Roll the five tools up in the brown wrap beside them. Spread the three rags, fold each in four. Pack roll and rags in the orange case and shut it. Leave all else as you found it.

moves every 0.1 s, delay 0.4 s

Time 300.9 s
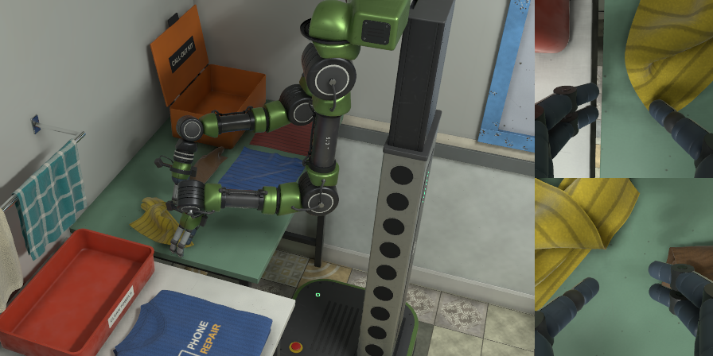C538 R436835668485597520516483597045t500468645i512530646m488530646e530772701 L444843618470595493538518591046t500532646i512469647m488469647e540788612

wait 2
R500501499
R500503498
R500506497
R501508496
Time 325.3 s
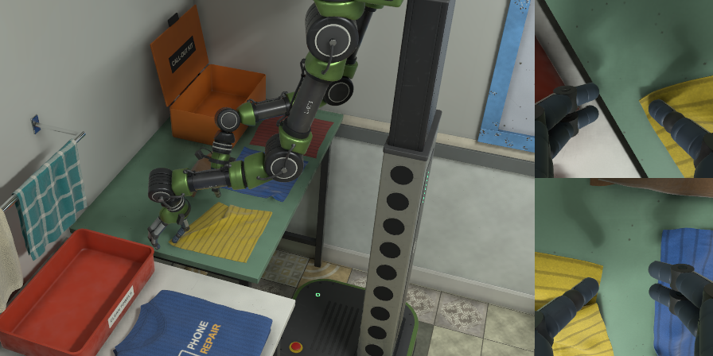C538 R469836680498599516527486595045t500468645i512530646m488530646e557760710 L431842623470595498580527553045t500532645i512469647m488469647e516759613

R501510500
R501508500 Lt500502501
R500506500
R501506500
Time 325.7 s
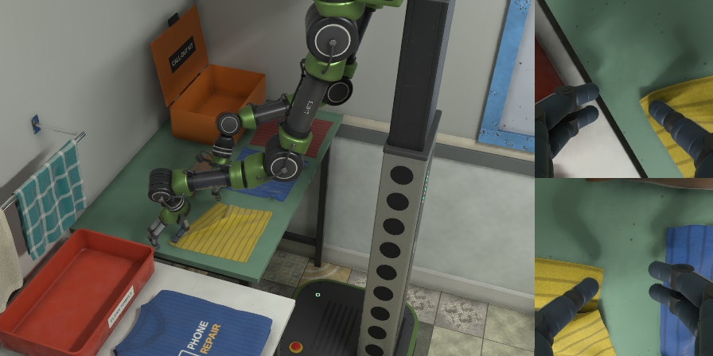C538 R469839679498599516530485594045t500468645i512530646m488530646e556760709 L431843623470595498580527553045t500532645i512469647m488469647e516759613

R501505500
R501504500
hold
hold
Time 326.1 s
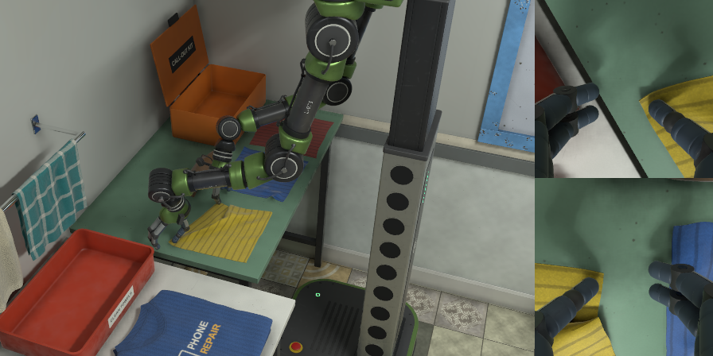C538 R469843679499599516532486594045t500468645i512530646m488530646e555759709 L431842623470595498580527553045t500532645i512469647m488469647e516759613

Rt500499501
hold
hold
R500503503500501500500t500498501
R498503504500502500500
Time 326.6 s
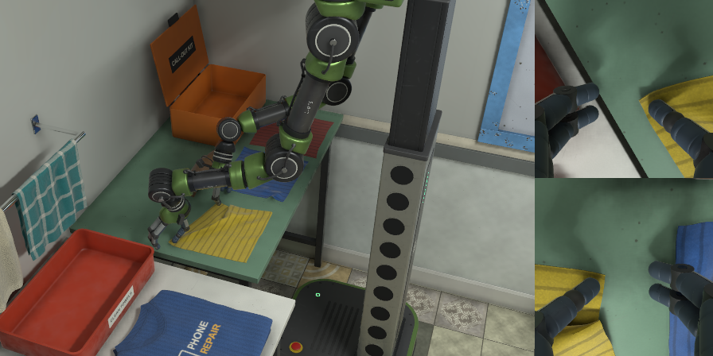C538 R469844679498599515532486594044t500469645i512530646m488530646e555759709 L431842623469595498580527553045t500532646i512469647m488469647e516759613

R495503506501503500500
R493503508501504500500
R492503509501505500500
R492503510500506500500t500497501
R492503509501506499500
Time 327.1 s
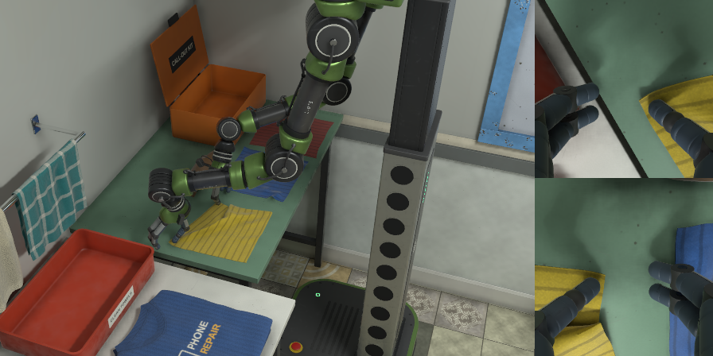C538 R469844679498599514533487594044t500469645i512530646m488530646e555759709 L431842623469595498580527553045t500531646i512469647m488469647e516759613

R492503509501506499500
R492503508501505500500
R491503508501506500500
R491503508500506500500
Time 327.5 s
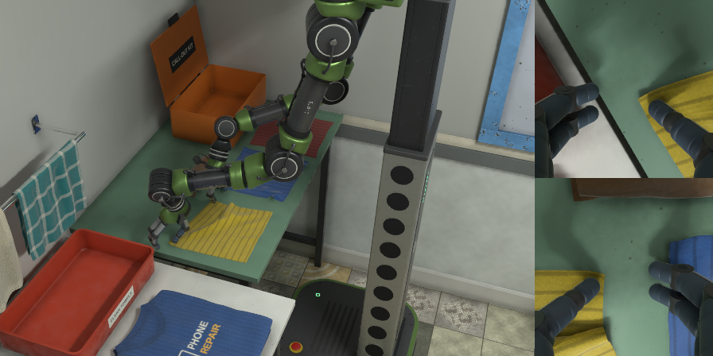C538 R465844682498599514538488592045t500469645i512530646m488530646e553759709 L431842623469595498580527553045t500531646i512469647m488469647e516759613

R490503508500507499500 Lt500502500
R490503507501507499500
R490503506501507500500
R492503505501505500500
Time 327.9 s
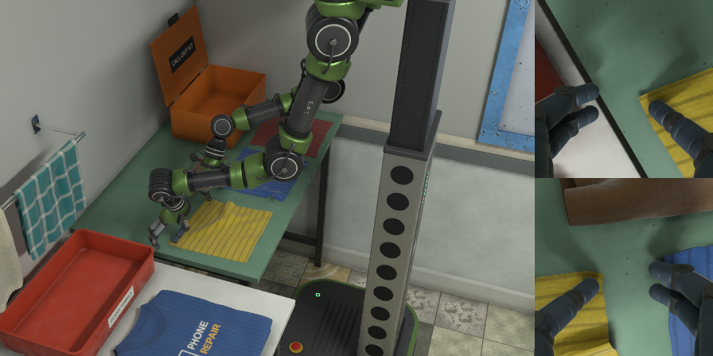C538 R461844685499599514545488588045t500468646i512530646m488530646e549758710 L431842623469595498580527553045t500532646i512469647m488469647e516759613

R494503505501504500500
hold
R499503503501502500500 Lt500502501
hold
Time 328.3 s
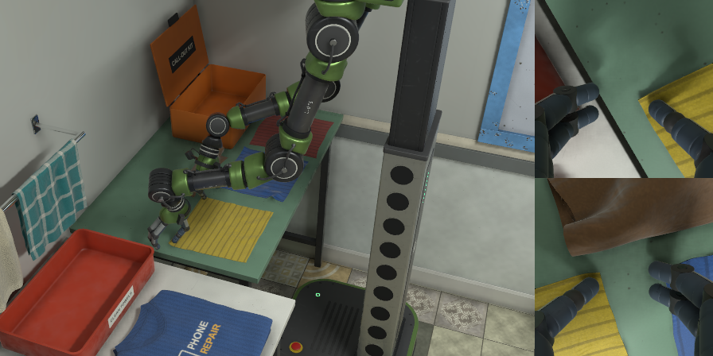C538 R458844686501599513552488585045t500468646i512530646m488530646e546756709 L431843623469595498580527553045t500532645i512469647m488469647e516759613

hold
hold
R501500502 L501500500
R501495501e498491499 L501494500e500492500
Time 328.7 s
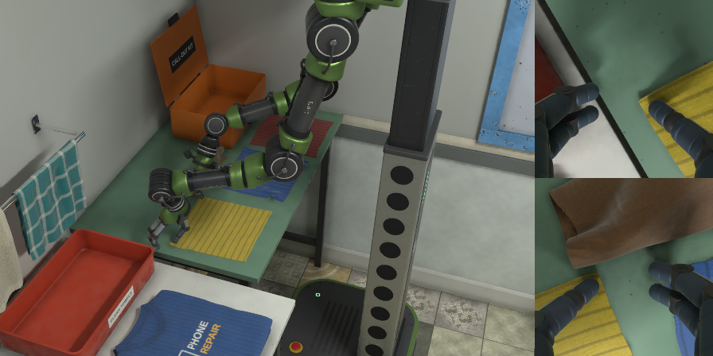C538 R457844687501599513553489584045t500468646i512530646m488530646e545756709 L431842623469595498580527553045t500532645i512469647m488469647e516759613

R501489501e498484499 L501488500e500485500
R501485500t500499500e497481499 L501485500t500501500e500482500
R502489501t500501499e498487500 L502489500t500499500e499488500
R503494501t500502499
hold
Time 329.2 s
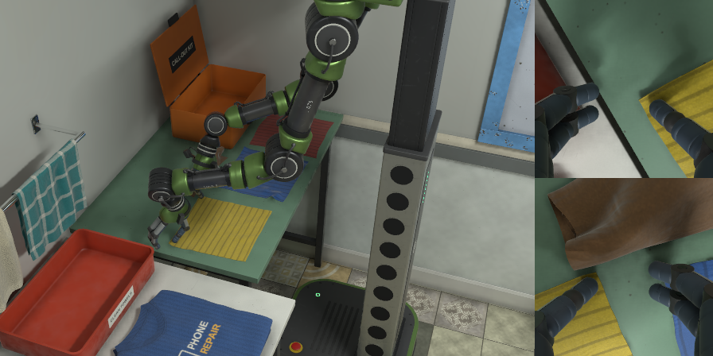C538 R457843687501599513554488584047t500467646i512530646m488530646e545756710 L431841623470595497580527553046t500533646i512469647m488469647e516759613

hold
hold
R502499499500496500500 L503498500500502500500
R504498498499492501500t500499500i500501500m500501500 L505497500500504499500t500501500i500499500m500499500
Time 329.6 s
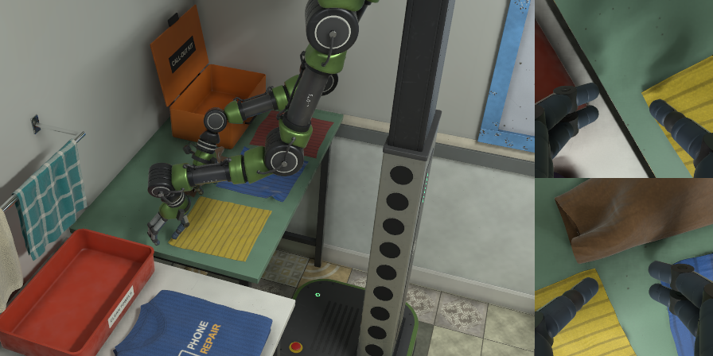C538 R457840687501599514554488583046t500468645i512530646m488530646e545751709 L431838622469595497580527553046t500532646i512469647m488469647e516754613

R506496496499487501500 L509497500500507499500
R508495496499483502500t500498500i500502500m500502500 L511496500500509498500i500498500m500498500
R509494495499480502500 L512496500500510497500
R510495494499479502500t500498500i500502500m500502500 L512496500500510497500t500501500i500498500m500498500
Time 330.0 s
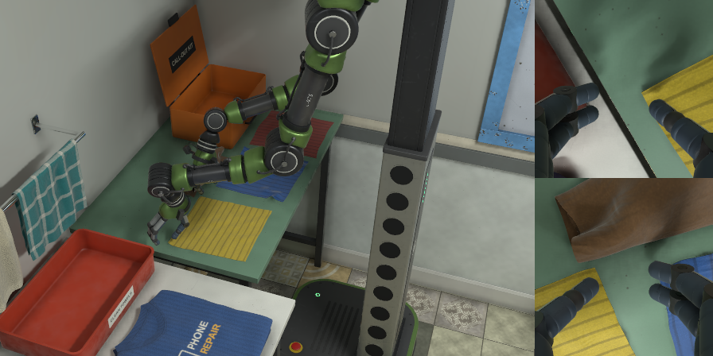C538 R457839687501599514552488585045t500468645i512530646m488530646e545751709 L431838622469595498581527552046t500532646i512469647m488469647e517754613

R509495494498479502500 L512497500500510497500
R509496494498479501500t500498500i500502500m500502500 L512497500500510497500t500502500i500498500m500498500
R509495495498479501500 L511496500500510497500i500499500
R509495495499479501500t500498500i500502500m500502500 L511496500500510498500t500502500i500498500m500498500
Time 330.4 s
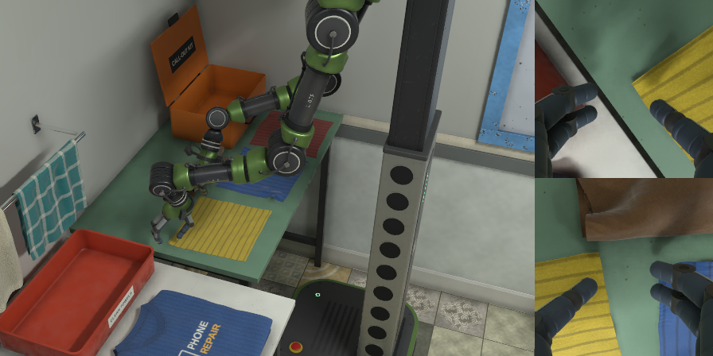C538 R460838685495599512530490595049t500466645i512532646m488532646e548752710 L435837622472596501587525542048t500533646i512468647m488468647e518755613

R509495495499479502500 L512496500500510498500
R509496494499479502500i500502500m500502500 L513497500500510498500t500502500
R510497493499479501500 L513498500499510497500i500499500m500499500
R510498493500479500500t500499500 L513498500499510497500i500499500m500499500
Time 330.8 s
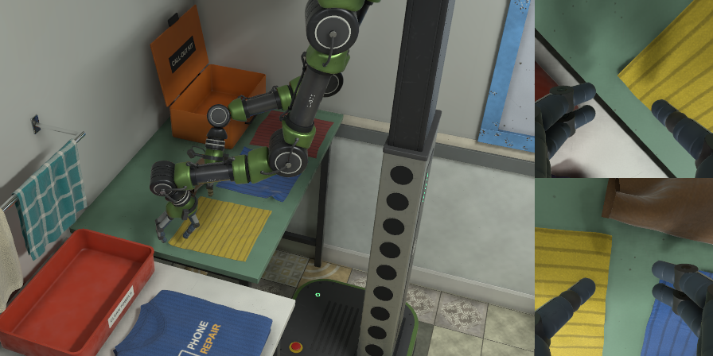C538 R462836683491599509508492599052t500465645i512534646m488534646e549752710 L438836622476597504592522532051t500535646i512466647m488466647e519755613

R510500494501480499500 L513499500499510498500
R510501494502480498500 L514500500499511498500i500499500m500499500
R510502493502479498500 L514501500498511498500
R510501492502479498500t500499500i500501500m500501500 L514501500498510498500t500501500i500499500m500499500
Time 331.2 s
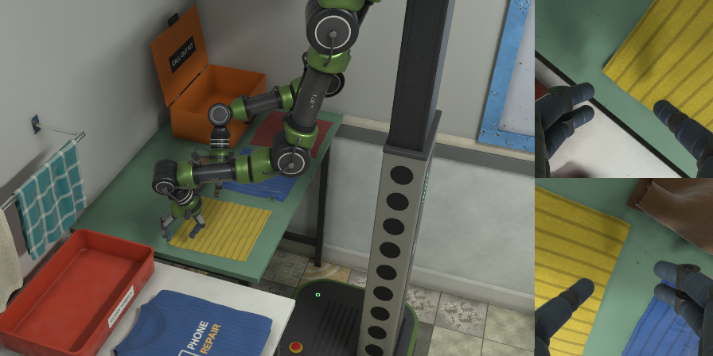C538 R465835680487599505479493597055t500464645i512535646m488535646e550753710 L443835622480598507596519519054t500537646i512465647m488465646e521756613

R511502492502479498500 L514501500498510499500
R511502493502479499500 L514501500498510499500
R511502493502479499500 L515501500497510499500
R511502493502479499500i500501500m500501500 L515502500497510498500i500499500m500499500
